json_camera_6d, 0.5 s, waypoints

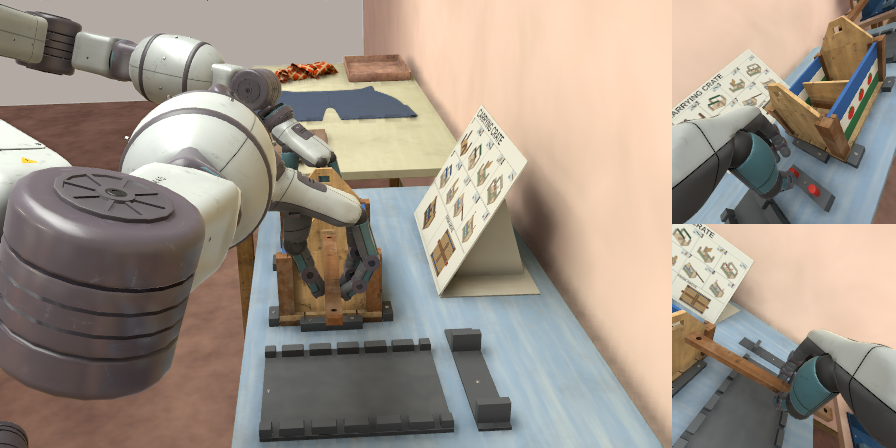R -4 75 997, 9 92 38, 100 -10 0, 15, tips 22 40 153, 30 74 155, 6 75 154. L -45 -37 1502, 8 93 36, -88 -10 46, 24, tips 22 -36 153, 30 -80 154, 6 -80 155. Base. Camera 623, -3 -92 -38
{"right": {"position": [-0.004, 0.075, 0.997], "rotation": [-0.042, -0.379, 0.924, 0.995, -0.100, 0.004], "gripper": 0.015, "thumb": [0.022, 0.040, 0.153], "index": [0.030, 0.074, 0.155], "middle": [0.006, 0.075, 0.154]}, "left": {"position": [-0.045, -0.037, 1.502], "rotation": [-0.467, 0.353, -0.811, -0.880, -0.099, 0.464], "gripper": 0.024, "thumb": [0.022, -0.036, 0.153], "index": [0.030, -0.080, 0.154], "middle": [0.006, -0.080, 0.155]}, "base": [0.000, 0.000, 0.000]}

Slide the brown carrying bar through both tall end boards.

{"right": {"position": [-0.005, 0.069, 1.010], "rotation": [-0.056, -0.432, 0.900, 0.994, -0.108, 0.010], "gripper": 0.000, "thumb": [0.024, 0.056, 0.148], "index": [0.030, 0.064, 0.152], "middle": [0.006, 0.070, 0.152]}, "left": {"position": [-0.045, -0.037, 1.502], "rotation": [-0.467, 0.353, -0.811, -0.880, -0.099, 0.464], "gripper": 0.025, "thumb": [0.022, -0.035, 0.153], "index": [0.030, -0.081, 0.154], "middle": [0.006, -0.080, 0.155]}, "base": [0.000, 0.000, 0.000]}
